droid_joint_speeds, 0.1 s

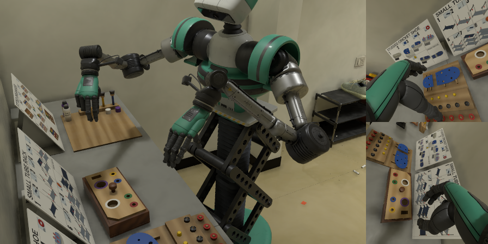R joints 51 47 -31 103 75 -82 -14, 514 -186 296, 1 0 -100, 63 78 1, 40, tips 15 19 124, 24 74 125, 6 75 125, -10 40 66, -22 39 60. L joints 37 49 -18 128 45 -100 39, 456 229 314, 0 0 -100, -100 0 0, 96, tips 15 12 123, 21 -106 124, 4 -106 125, -13 -107 122, -28 -104 102. Torso joints 308. Base. Camera 995 864 844, -57 -68 -46, -76 65 -1

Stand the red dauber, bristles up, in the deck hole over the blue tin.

[-0.47, 0.63, 0.48, 0.18, 0.34, 0.13, -0.04, 0.58, 0.000, 0.000, 0.000, 0.000, 0.000, 0.000, 0.000, 0.000, 0.000, 0.000, 0.000, 0.000, 0.000, 0.000, 0.000, 0.00, 0.00, 0.00, -0.01, 0.00, 0.00, 0.00, 0.00, 0.000, 0.000, 0.000, 0.000, 0.000, 0.000, 0.000, 0.000, 0.000, 0.000, 0.000, 0.000, 0.000, 0.000, 0.000, 0.000, 0.000, 0.000, 0.00]
